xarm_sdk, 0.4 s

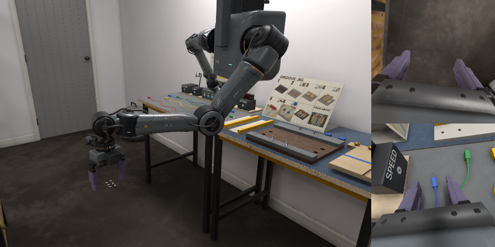R -237 -553 49, -34 70 -62, 90 44 0, 54. L 618 231 42, 0 -1 -100, -86 -51 0, 94. Base. Camera 609 1082 527, -29 -90 -32, -95 30 0
right.set_servo_cartesian([-237.0, -552.5, 48.7, -179.8, -51.4, 116.0])
right.set_gripper_position(488)
left.set_servo_cartesian([617.7, 231.5, 42.4, 179.9, -0.4, -59.6])
left.set_gripper_position(850)
base.move(0.0, 0.0, 0.0)

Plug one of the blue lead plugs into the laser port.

right.set_servo_cartesian([-242.6, -540.3, 32.0, -179.8, -51.4, 116.0])
right.set_gripper_position(256)
left.set_servo_cartesian([617.4, 231.7, 42.2, 179.9, -0.4, -59.6])
base.move(-0.2, -0.1, 0.0)
